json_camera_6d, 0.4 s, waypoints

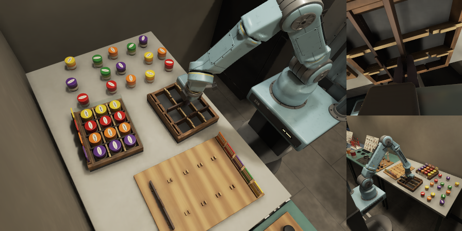R 56 -55 996, -19 44 88, -52 -81 29, 5. Base. Camera 861, 9 -54 -84
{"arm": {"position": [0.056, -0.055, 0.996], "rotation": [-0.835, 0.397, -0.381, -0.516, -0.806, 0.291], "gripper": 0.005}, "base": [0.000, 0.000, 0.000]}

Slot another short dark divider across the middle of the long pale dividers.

{"arm": {"position": [0.056, -0.052, 0.998], "rotation": [-0.835, 0.400, -0.377, -0.517, -0.804, 0.293], "gripper": 0.000}, "base": [0.000, 0.000, 0.000]}
